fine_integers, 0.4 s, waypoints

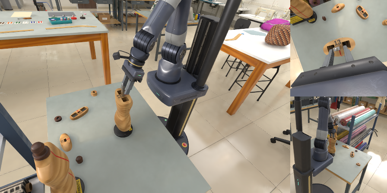R 387 113 1036, 35 1 -94, 3 -100 0, 33. Base. Camera 576 607 1448, -40 -65 -65, -89 45 9
38692,11317,103573,-30855,-479,-5600,3278,0,0,0

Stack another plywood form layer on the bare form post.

39539,9531,110162,-30977,1396,-5729,3278,-1,-16,0
